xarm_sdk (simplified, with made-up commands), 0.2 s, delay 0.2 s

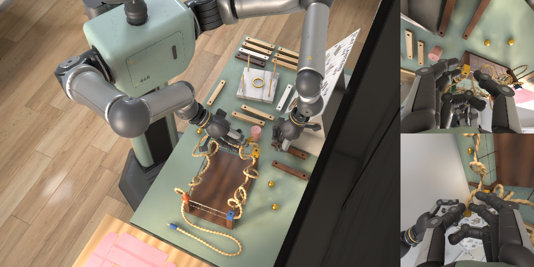R 428 120 201, 60 50 -62, -65 -15 -75, 3, tips 0 -12 145, 23 24 146, 0 9 146, -23 -21 97. L 486 227 182, -18 -25 -95, 80 -60 0, 23, tips 0 21 144, 23 -25 146, 0 -20 147, -23 22 97. Base. Camera 990 -337 1442, -46 25 -85, 56 83 -6
right.set_servo_cartesian([427.9, 119.7, 201.2, -129.6, 13.6, -61.2])
right.set_gripper_position(23)
right.move_thumb(0.0, -11.9, 145.2)
right.move_index(23.0, 24.3, 146.4)
right.move_middle(0.0, 9.2, 146.0)
right.move_ring(-23.0, -21.4, 97.0)
left.set_servo_cartesian([485.6, 227.3, 181.9, 179.7, 17.9, 53.2])
left.set_gripper_position(155)
left.move_thumb(0.0, 20.9, 144.4)
left.move_index(23.0, -24.6, 146.5)
left.move_middle(0.0, -19.8, 146.6)
left.move_ring(-23.0, 21.5, 97.3)
base.move(0.0, 0.0, 0.0)

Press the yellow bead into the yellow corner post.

right.set_servo_cartesian([436.9, 138.8, 195.8, -126.7, -21.0, -36.9])
right.set_gripper_position(0)
right.move_thumb(0.0, -10.0, 144.7)
right.move_index(23.0, 24.1, 146.5)
right.move_middle(0.0, 4.1, 143.8)
right.move_ring(-23.0, -21.5, 97.6)
left.set_servo_cartesian([485.8, 231.1, 177.5, 179.7, 17.2, 53.4])
left.set_gripper_position(154)
left.move_thumb(0.0, 20.8, 144.5)
left.move_index(23.0, -24.2, 146.4)
left.move_middle(0.0, -19.7, 146.7)
left.move_ring(-23.0, 21.6, 98.3)
base.move(0.1, -0.1, 0.0)
